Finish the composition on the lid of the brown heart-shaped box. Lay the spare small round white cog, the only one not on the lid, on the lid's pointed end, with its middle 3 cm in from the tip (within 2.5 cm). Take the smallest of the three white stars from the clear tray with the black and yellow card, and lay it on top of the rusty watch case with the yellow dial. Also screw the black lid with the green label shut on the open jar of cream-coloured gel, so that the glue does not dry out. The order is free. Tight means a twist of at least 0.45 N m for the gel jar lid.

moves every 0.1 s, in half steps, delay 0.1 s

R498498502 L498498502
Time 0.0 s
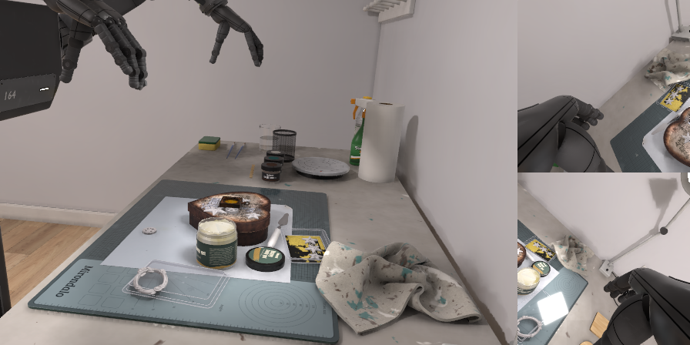C517 R453514391500600500599500489081t513490603i518589604m503590605r489590602l476588586e366490359 L489512497500600500401500511080t513510603i518411604m503410605r489410602l476412586e429463567

Rm500499500
Ri498500500m500484499r500491501l500498501
Ri496500500m500463488r500464495l502480506
Ri496500500m501453468r502446473l505455497
Ri497500500m502465463r502457456l506449473
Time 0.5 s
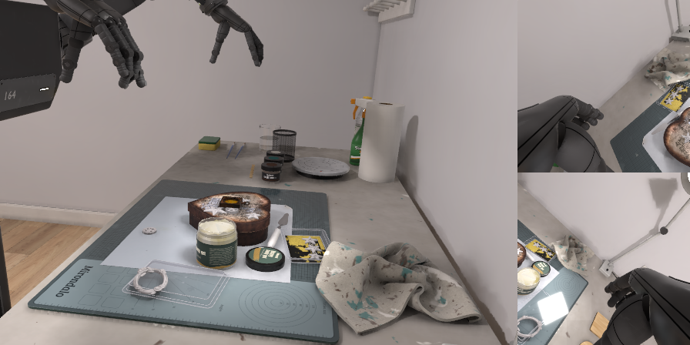C517 R453514391500600500599500489073t513490603i515589604m503562599r489565601l477575591e366489359 L489511497500600500401500511080t513510603i518411604m503410605r489410602l476412586e429463567

Rl503468461
Rm501496489l502490471
Rm500499494l501499488
Rr500500496l501500495
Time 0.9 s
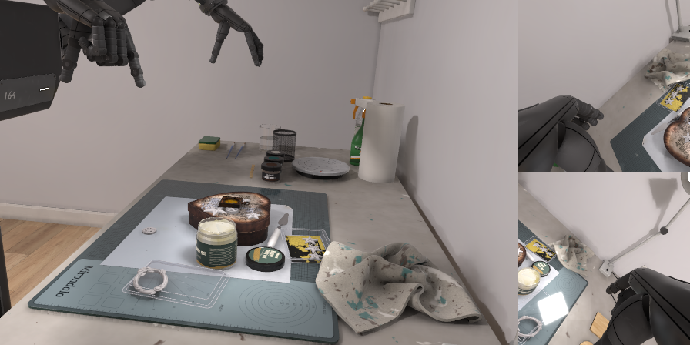C517 R453514391500600500599500489061t513489603i513589604m505537566r491533559l482533554e366489359 L489511497500600500401500511080t513510603i518411604m503410605r489410602l476412586e429463567

R498502502m500500497r500500498l500500498 L498504502
R498514502r500500498l500500498e502514500 L498514502e502516500
R496528502r500500499l500500499e502530500 L498530502e502532500
R498546502e500544500 L496546502e502546500
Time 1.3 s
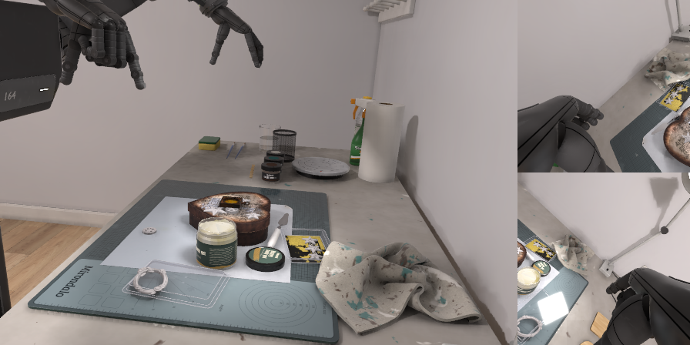C517 R453515391500600500599500489061t513489603i513589604m505537563r491533557l482532551e366490359 L489513497500600500401500511080t513510603i518411604m503410605r489410602l476412586e429464567

R498560502e500554500 L498560502e504556500
R498560502r500501499e500556500 L498562502e502558500
R498560502e500558500 L498562502e502560500
R498554502e502556500 L496556502e502558500
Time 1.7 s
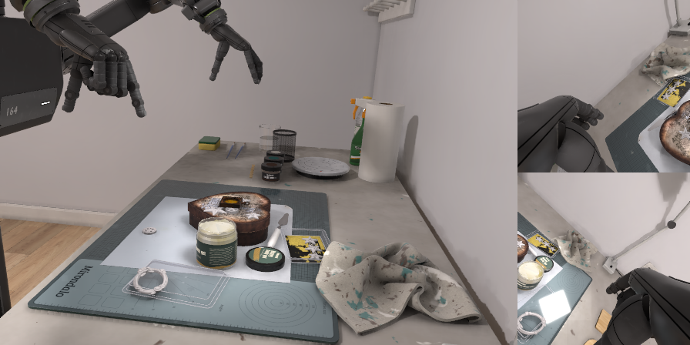C517 R453525391500600500599500489061t513489603i513589604m505537563r491534556l482532550e366498358 L489522497500600500401500511080t513510603i518411604m503410605r489410602l476412586e430472567

R498552502e502552500 L496554502e502556500
R496550502e500550500 L498552502e502554500
R496550502e500550500 L498550502e502552498
R498548502e502550500 L498548502e500552498
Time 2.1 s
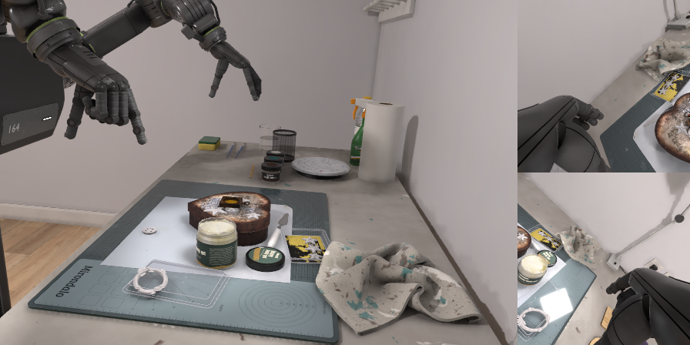C517 R453534391500600500599500489061t513489603i513589604m505537563r491534555l482532550e366507358 L489531497500600500401500511080t513510603i518411604m503410605r489410602l476412586e430481567

R498550502e502550502 L498550502e500554498
R498552502e502554502 L498552502e500556498
R498550502e502552502 L498550502e500556498
R498538502e502544502 L498538500e500550498
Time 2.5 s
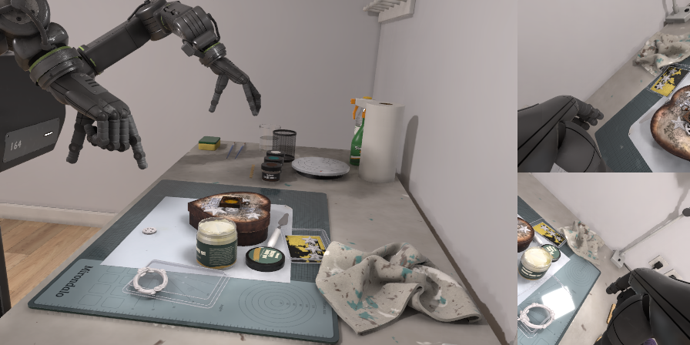C517 R453542392500600500599500489061t513489603i513589604m505537563r491534555l482532550e366516358 L489540497500600500401500511080t513510603i518411604m503410605r489410602l476412586e430490567

R498522500 L498522500e500532498
hold
hold
hold
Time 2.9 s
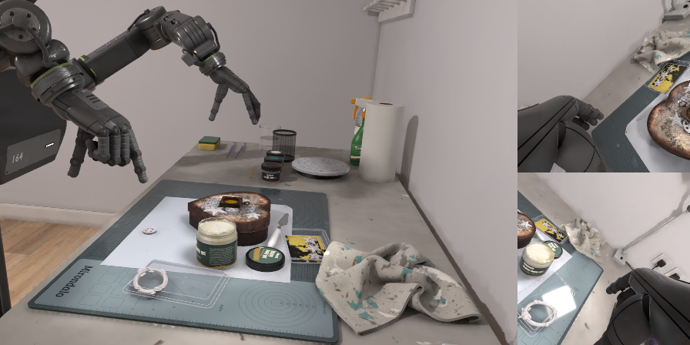C517 R453546391500600500599500489061t513489603i513589604m505537563r491534555l482532550e366522359 L489544497500600500401500511080t513510603i518411604m503410605r489410602l476412586e429496567

R497512525500494500500t500502501i500498501
R494526551500486500500t500507501i500493501e512508499
R492542584500476500500t500510498i500489496e524506501
R491552604500468500500t500512494i500488491
R489560618500464500500i500491488
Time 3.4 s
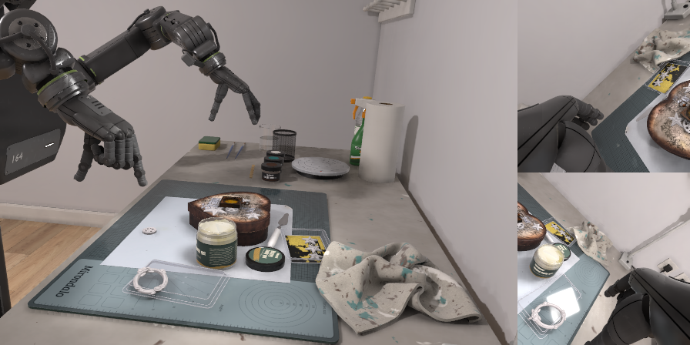C517 R453550398500600500600500496052t512494604i513581606m505537563r491534555l482532550e367523359 L489544497500600500401500511080t513510603i518411604m503410605r489410602l476412586e429496567

R487564625500460500500i500491489
R488564627502460500500i500497494
R488564628502460500500t499496490i500497497
R488564628502460500500t499500488i500497500 L498500502
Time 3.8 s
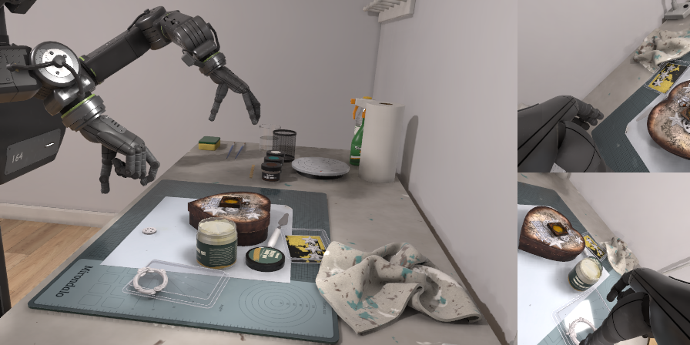C517 R452560417500600499599501516032t514508604i513568592m505537563r491534555l482532550e375520360 L489544497500600500401500511080t513510603i518411604m503410605r489410602l476412586e429496567

R488566627502460500500t500508491
R489566622502462500500t500505500i501495499m500500499l500500499
R488568616502464500500t499499499i500499500m500500499
R492570600502474500500t500501498m500500501
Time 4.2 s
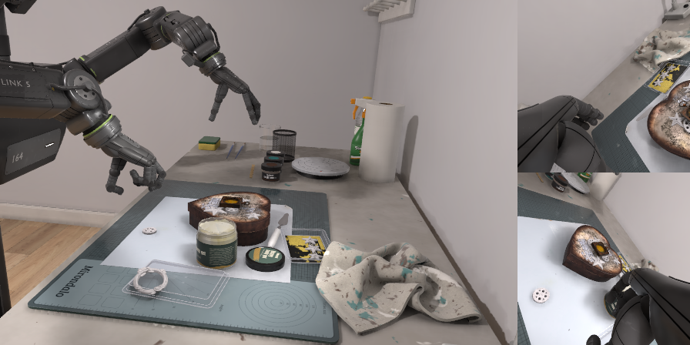C517 R450571437500600499593501537027t513511593i513565592m505537562r491534555l482532550e388515366 L489544497500600500401500511080t513510603i518411604m503410605r489410602l476412586e429496567

R496570579t500500496m500500501
R497568559t500503498
R499560544502496498500t500503499i500499499
R499542528502498498500t500502500i500500499
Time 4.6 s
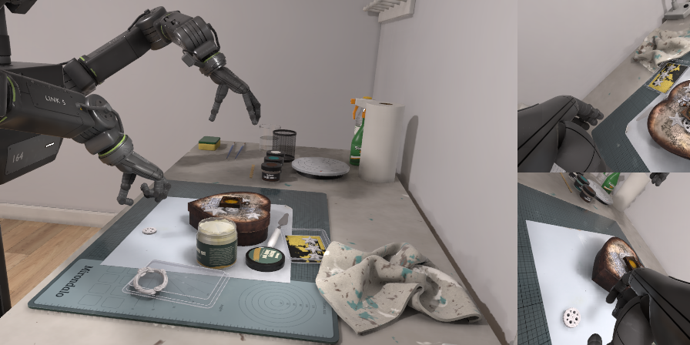C517 R450582451499600499588501548027t513511591i513565592m505537563r491534555l482532550e402516373 L489544497500600500401500511080t513510603i518411604m503410605r489410602l476412586e429496567

hold
Ri500501500
hold
hold
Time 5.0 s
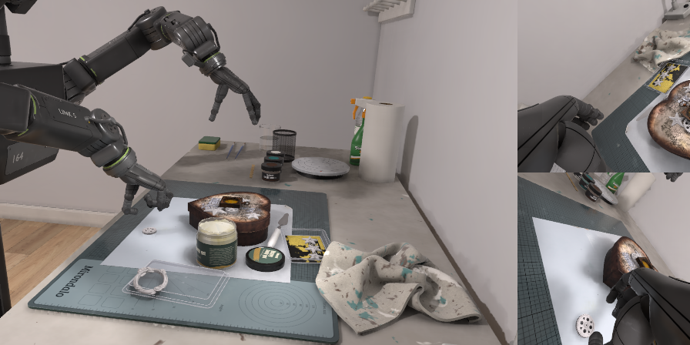C517 R450587455500600500588500548025t513513591i513565591m505537563r491534555l482532550e407519375 L489544497500600500401500511080t513510603i518411604m503410605r489410602l476412586e429496567

R500514500
R500528500e508510501
R500540500
R500544500
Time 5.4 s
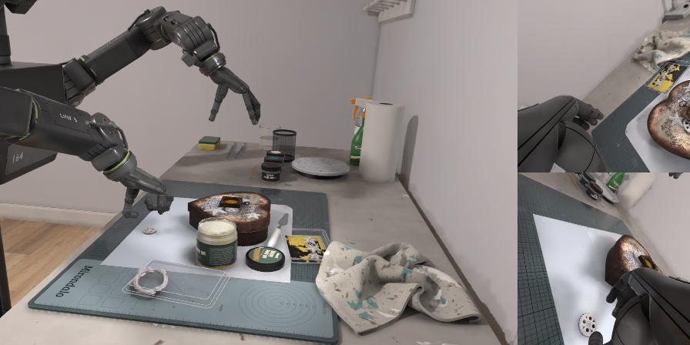C517 R450590454500600500588500548025t513513591i513565591m505537563r491534555l482532550e407520375 L489544497500600500401500511080t513510603i518411604m503410605r489410602l476412586e429496567

R498538500
R498532500
R498524500
R498520500
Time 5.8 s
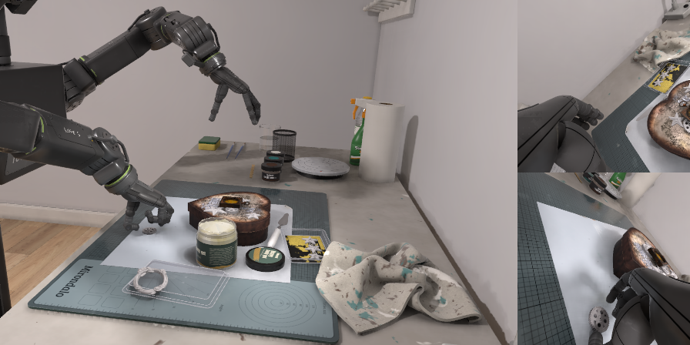C517 R450596454500600500588500548025t513513591i513565591m505537563r491534555l482532550e409524376 L489544497500600500401500511080t513510603i518411604m503410605r489410602l476412586e429496567

R498514500
hold
Ri500500501
hold
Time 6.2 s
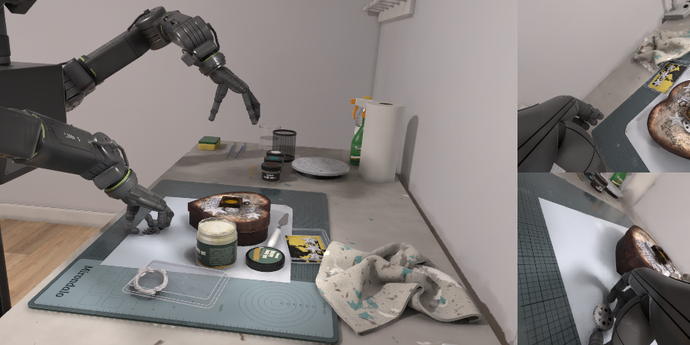C517 R450598454500600500588500548025t513514590i513565591m505537563r491534555l482532550e410525376 L489544497500600500401500511080t513510603i518411604m503410605r489410602l476412586e429496567

hold
Rt501504500i500496501
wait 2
Rt500502500i500496501
Ri500496501
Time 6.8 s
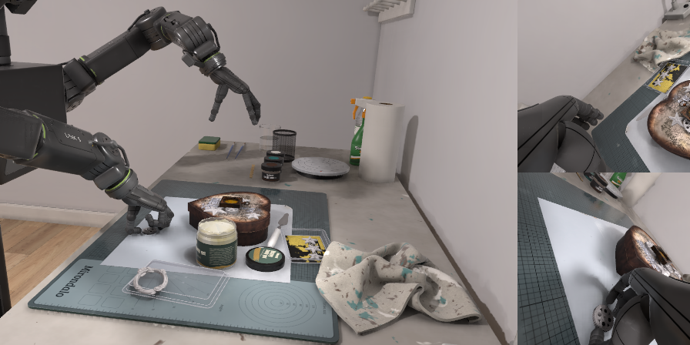C517 R450598455501600500588499548020t514517590i514563591m505537563r491534555l482532550e410526376 L489544497500600500401500511080t513510603i518411604m503410605r489410602l476412586e429496567

Rt500502501i500496501
Rt500503501i500496501
Ri501496501
Rt501503500i500496501
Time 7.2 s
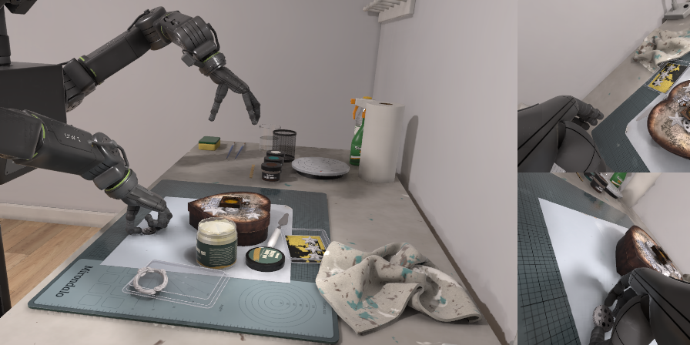C517 R450598455500600500588500548016t513519590i514558591m505537563r491534555l482532550e410526376 L489544497500600500401500511080t513510603i518411604m503410605r489410602l476412586e429496567

Rt501500500i500499500
Rt500503499i500497499m500500498r500500499
Rt501507498i501494498m500500497r500500497l501500498
Rt501507498
Rt501508498i501492498m500500497
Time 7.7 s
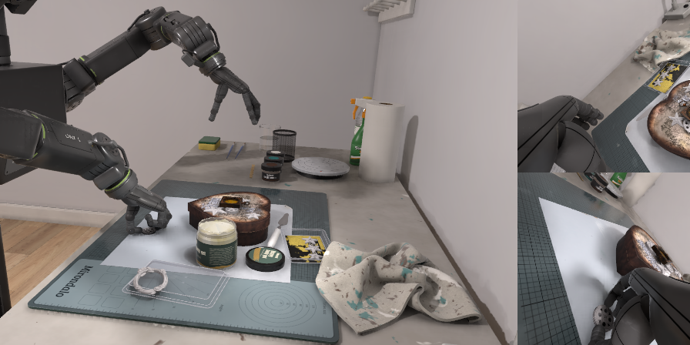C517 R450598454500600500588500548014t514520590i514557590m505537561r491534554l482533549e410526376 L489544497500600500401500511080t513510603i518411604m503410605r489410602l476412586e429496567

Rm500500497r500500498l501500498
Rr500500498
Rm500500497r500500498l500500498
hold
R500502500m500500497r500500498l500500498
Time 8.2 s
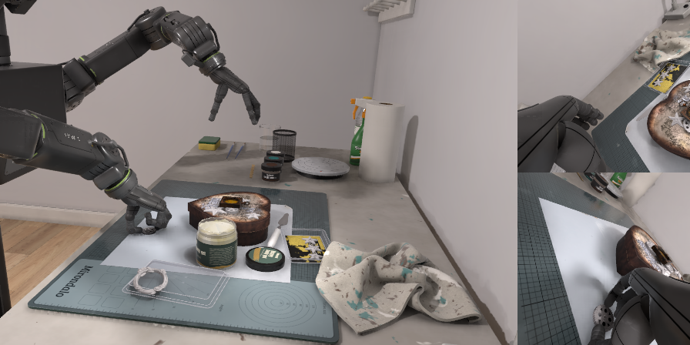C517 R450598454500600500587500548014t514521590i514557591m505537556r492534551l482533546e410525376 L489544497500600500401500511080t513510603i518411604m503410605r489410602l476412586e429496567

R500496500
R500486500
R498476500m500501498r500501498l500501499
R498462500
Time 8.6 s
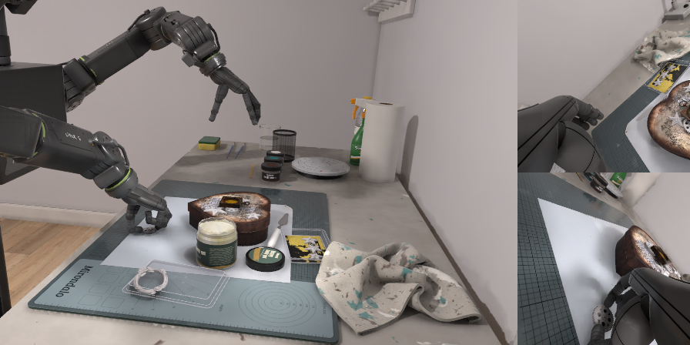C517 R450597454500600500588500548014t514521591i514557591m505537554r492534549l482533544e410525376 L489544497500600500401500511080t513510603i518411604m503410605r489410602l476412586e429496567

R496440500e484458498
R500418502e477442497
R511410507
R530416514500498500500
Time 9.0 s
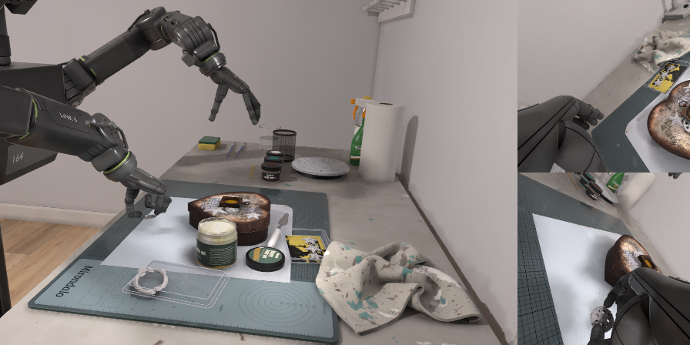C517 R450587454500600500588500548014t514521591i514557591m505538553r492535548l482534543e407519375 L489544497500600500401500511080t513510603i518411604m503410605r489410602l476412586e429496567

R562442531500494500500
R590468543500490500500
R609486553500488500500e565488570
R611498553500488500500e565498572
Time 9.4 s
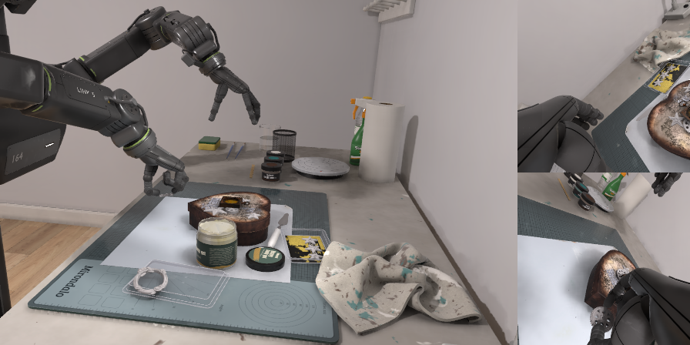C517 R461578459500600500586500551014t514521591i514557591m505538553r492535548l482534543e409512380 L489544497500600500401500511080t513510603i518411604m503410605r489410602l476412586e429496567

R586510542e554508558
R554524528502494498500e539518537
R526524513
hold
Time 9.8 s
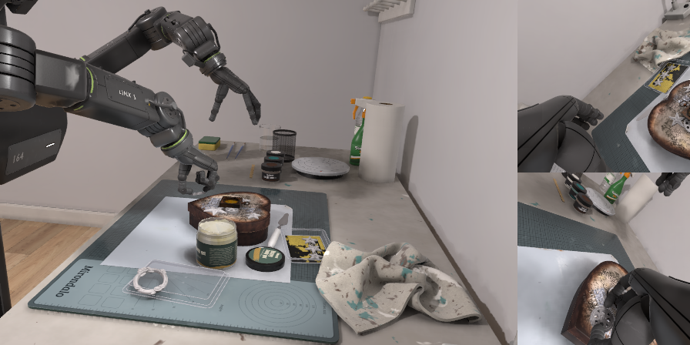C517 R474580466499600500583501556014t514521591i514557591m505538553r492535548l482534543e419513390 L489544498500600500401500511080t513510603i518411604m503410605r489410602l476412586e429496567

hold
hold
hold
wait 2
R496498500
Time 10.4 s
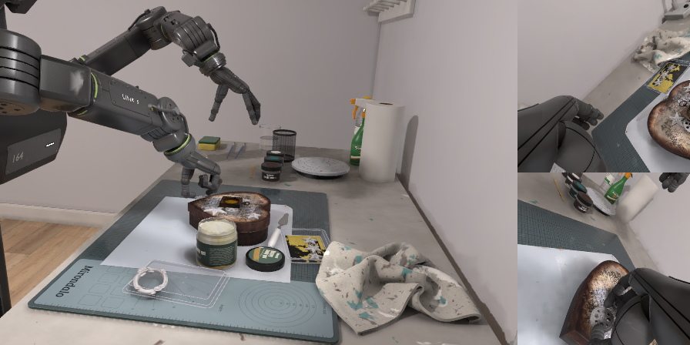C517 R475581466500600500583500556014t514521591i514557591m505538553r492535548l482534543e420514391 L489544498500600500401500511080t513510603i518411604m503410605r489410602l476412586e429496567

hold
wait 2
R498506498
R498514498
R498522498
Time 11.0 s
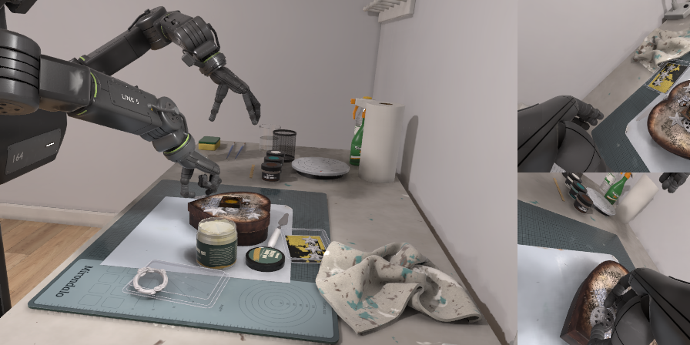C517 R475582466500600500583500556014t514521591i514557591m505538553r492535548l482534543e420514391 L489544497500600500401500511080t513510603i518411604m503410605r489410602l476412586e429496567

R498522500
hold
R498508500
hold
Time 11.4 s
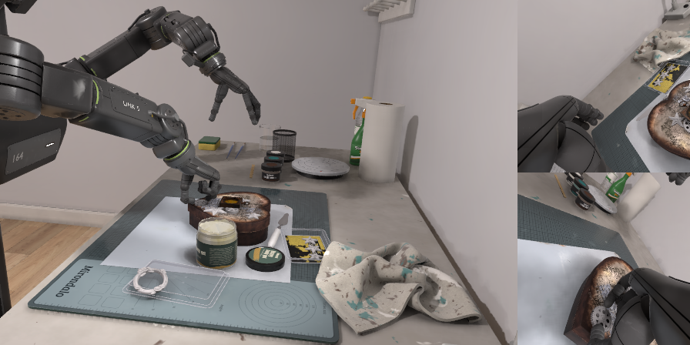C517 R475585466500600500583500556014t514521591i514557591m505538553r492535548l482534543e420516391 L489544497500600500401500511080t513510603i518411604m503410605r489410602l476412586e429496567

Rt499507497i502491496r500501499l500501499
hold
hold
hold
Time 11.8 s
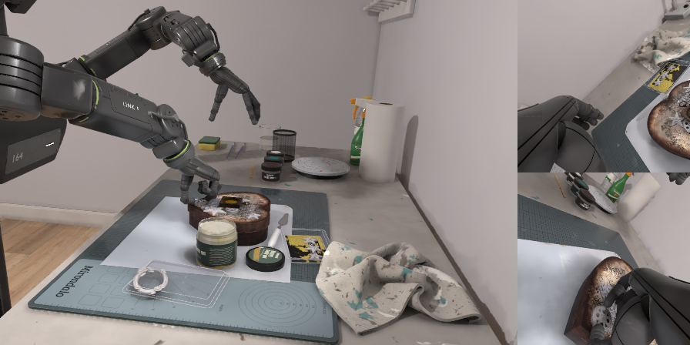C517 R475585466500600500583500556014t514521590i515557591m505538553r492535547l482534543e421516391 L489544497500600500401500511080t513510603i518411604m503410605r489410602l476412586e429496567

hold
Rt499504499i500495499
Rt501500500i500499500
Rt500499500i500501500
Rt500498500i500502500
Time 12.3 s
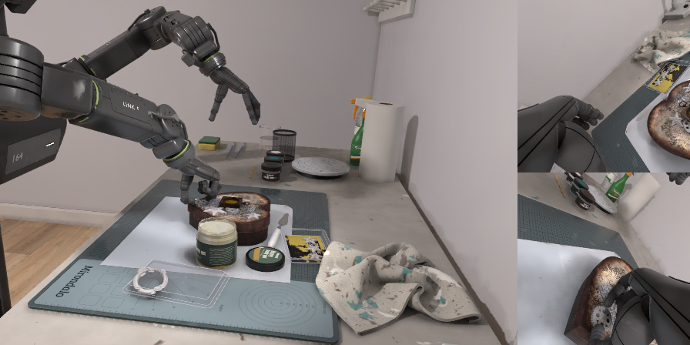C517 R475585466500600500583500556014t514521591i515557591m505538553r492535547l482535543e421516391 L489544498500600500401500511080t513510603i518411604m503410605r489410602l476412586e429496567

Rt500497500i500503500
Rt500496500i500503500
Rt499495500i499505500m500499504r500500502l500500501
Rt499497500i499505500m500500505r500499503l500499504
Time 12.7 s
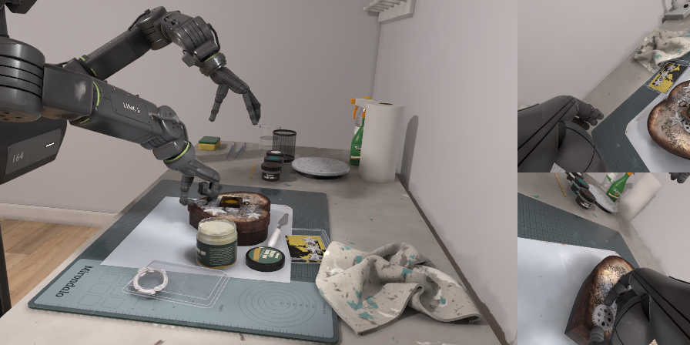C517 R475585466500600500583500556019t514518590i515560591m505538553r492535547l482535543e421516391 L489544497500600500401500511080t513510603i518411604m503410605r489410602l476412586e429496567

Ri498505501m500500505r500499506l500499503
Rm500500505l501499505
Rm500500504
Rm500499504r500500502l501499503
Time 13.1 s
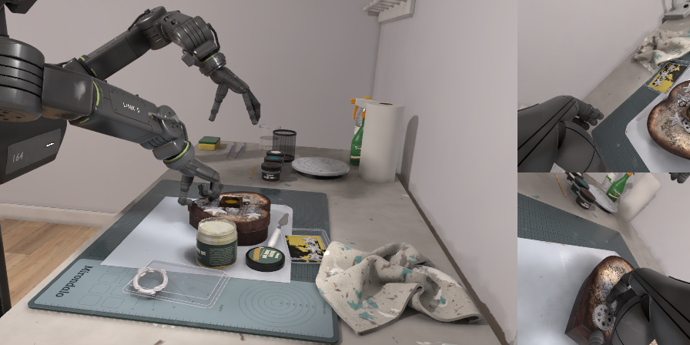C517 R475585466500600500583500556024t513515590i513565591m505537558r492534552l482533546e421516391 L489544497500600500401500511080t513510603i518411604m503410605r489410602l476412586e429496567

Rr500500502
Rl500500501
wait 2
R500484500
R502466500
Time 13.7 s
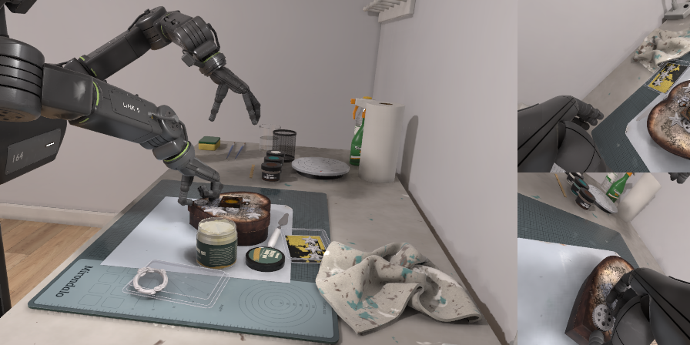C517 R475585466500600500583500556023t513515590i513565591m505536562r492534555l482533550e421516390 L489544497500600500401500511080t513510603i518411604m503410605r489410602l476412586e429496567

R506442499i500499500
R515428494
R540438479500504498500e492478503
R568456463501508496500e498494502
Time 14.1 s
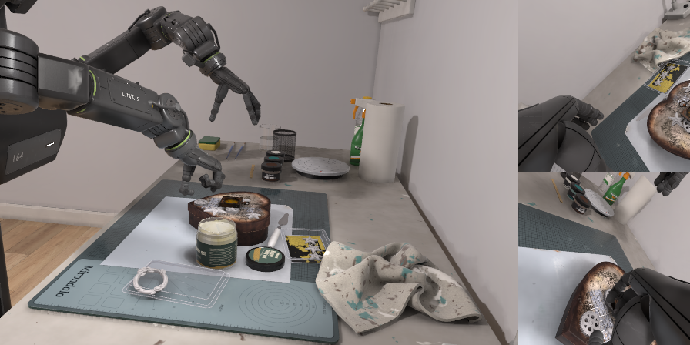C517 R476578465500600500583500556023t513515590i513565592m505536562r492534555l482533550e419513390 L489544497500600500401500511080t513510603i518411604m503410605r489410602l476412586e429496567

R593478450503512494500e509512505
R608492442503512494500e515524508
R613500438503514494500
R615502435503514492500
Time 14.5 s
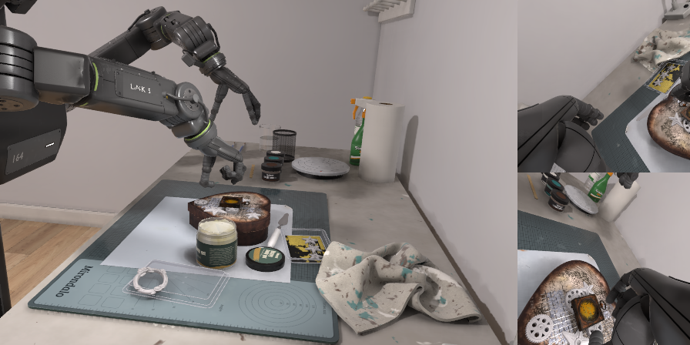C517 R490573459502600501586497551023t513515590i513565592m505536562r492534555l482533550e420513391 L489544497500600500401500511080t513510603i518411604m503410605r489410602l476412586e429496567

R615504433503514492500
R615504433503514490500
R615504433503514492500
R613506438503514492500
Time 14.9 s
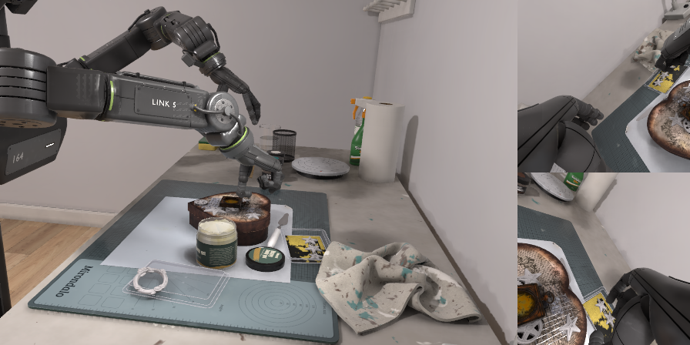C517 R509573448506600503589493545023t513515590i513564592m505536562r492534555l482533550e424520394 L489544497500600500401500511080t513510603i518411604m503410605r489410602l476412586e429496567

R602514443503512492500
R587524451501510492500
R562542464
R541556475500504496500
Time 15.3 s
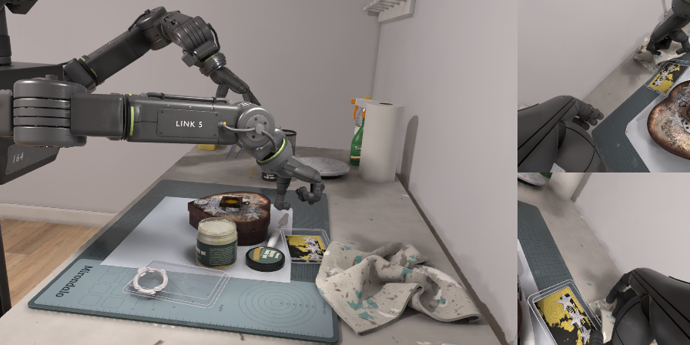C517 R527575438509599505592489539023t513515590i513564592m505536562r492534555l482533550e431529403 L489544497500600500401500511080t513510603i518411604m503410605r489410602l476412586e429496567

R526564485
R519562490
R509544493500502498500
hold
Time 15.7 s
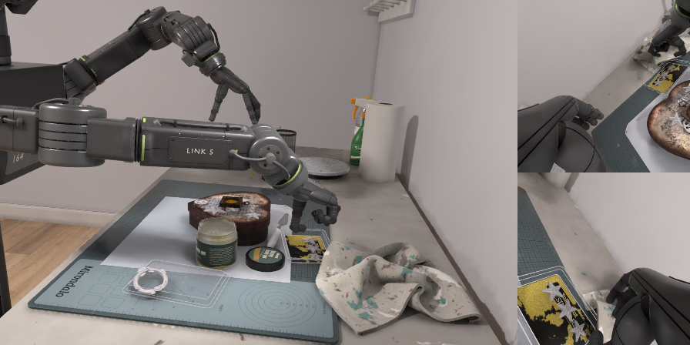C517 R533584435511599505592488537023t513515590i513564592m505536562r492534555l482533550e434538410 L489544497500600500401500511080t513510603i518411604m503410605r489410602l476412586e429496567

R498508500
hold
hold
R496498500
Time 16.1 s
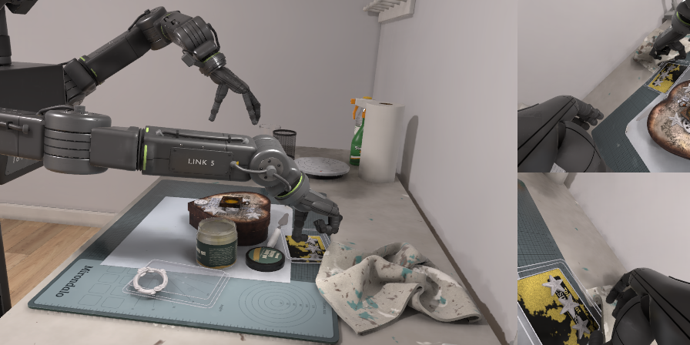C517 R534587434511599505592488537023t513515590i513564592m505536562r492534555l482533550e434540411 L489544497500600500401500511080t513510603i518411604m503410605r489410602l476412586e429496567

hold
Rt500502500i500497500
R494504501500498500500t501508500i501492500
R490512501500494500500t501505500i500499499
R488520499500492500500t500503499i500497498m500500499r500500499l500500499
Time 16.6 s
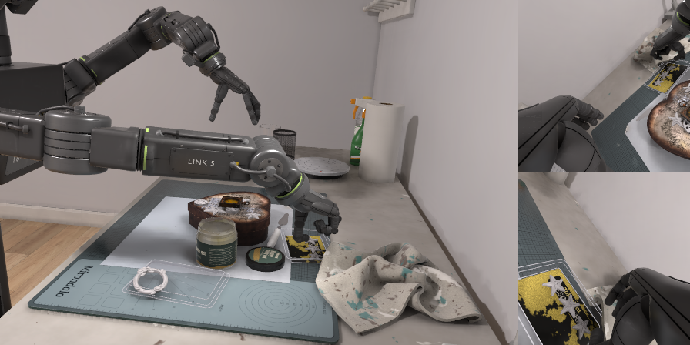C517 R534588434511599505592488537017t514519590i514560592m505536562r492534555l482533550e434540411 L489544497500600500401500511080t513510603i518411604m503410605r489410602l476412586e429496567

R488522499500492500500t500499500i500496500m500501500r500499501l500500501e498510498
R490524499t500501500i500496501l500500501
R494524501500496500500t500502501i500496501
R498522502t500504500i500497500
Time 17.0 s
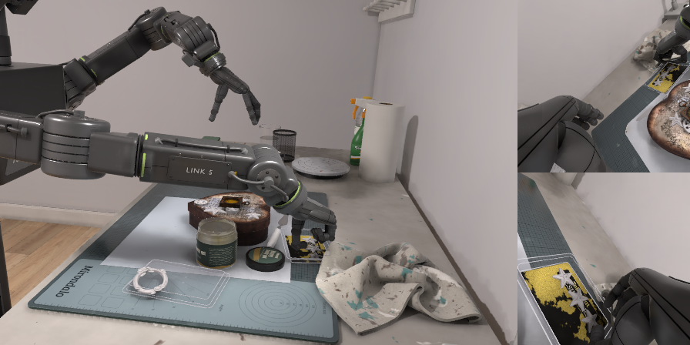C517 R532592434511599505590488541014t514520590i514557592m505537562r492533556l482533550e434542410 L489544497500600500401500511080t513510603i518411604m503410605r489410602l476412586e429496567

R502522504t501504500
R503520506t500500499i500498499
R500520502t501503498i501495498m500500498r500501498l500500498
R494518501498500502500t500501500i500500501m500499500r500501500l500500499
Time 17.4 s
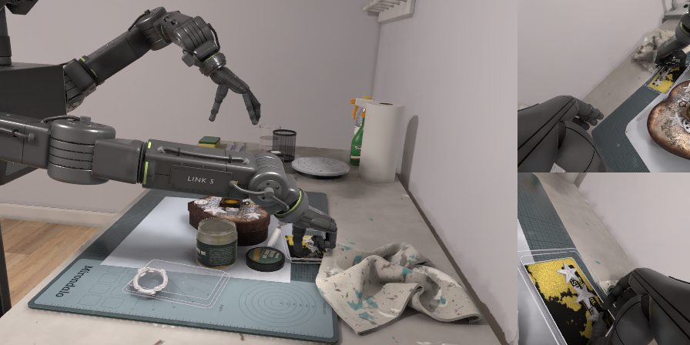C517 R533595435511599505590488542010t514523590i515554591m505537562r492533556l482533550e435544413 L489544497500600500401500511080t513510603i518411604m503410605r489410602l476412586e429496567

R492512499497500504500t500502500i500498500r500500499
R490506499497500504500t500500501i499502501m500500501r500500501l500500501
R492502499
Ri500502500
